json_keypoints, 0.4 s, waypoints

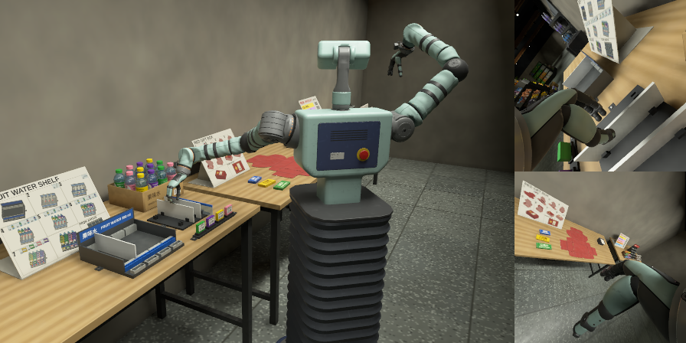R 382 -410 611, 0 0 -100, 100 0 0, 81, tips 13 -10 103, 18 89 104, 3 90 105. L 340 609 89, 0 0 -100, 77 -64 0, 26, tips 13 -20 104, 17 -59 105, 4 -58 106. Base. Camera -1418 581 759, 94 -18 -30, -19 -98 0
{"right": {"points": [382.1, -410.3, 731.4, 332.0, -410.1, 611.3, 432.6, -410.0, 611.5], "thumb": [12.6, -10.4, 103.3], "index": [17.8, 89.0, 104.3], "middle": [3.4, 89.6, 105.3]}, "left": {"points": [339.8, 608.7, 208.8, 357.7, 594.3, 88.9, 322.8, 623.5, 88.8], "thumb": [12.8, -20.4, 104.1], "index": [17.4, -58.8, 105.3], "middle": [3.6, -58.3, 105.7]}, "base": [0.0, 0.0, 0.000]}

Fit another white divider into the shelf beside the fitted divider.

{"right": {"points": [382.1, -410.5, 731.4, 332.0, -410.2, 611.3, 432.6, -410.1, 611.5], "thumb": [12.6, -10.3, 103.3]}, "left": {"points": [339.7, 610.5, 179.1, 353.1, 598.3, 59.2, 325.5, 621.4, 59.1], "thumb": [12.8, -24.4, 104.1], "index": [17.4, -53.8, 105.3], "middle": [3.6, -52.3, 104.7]}, "base": [0.0, -0.1, 0.000]}
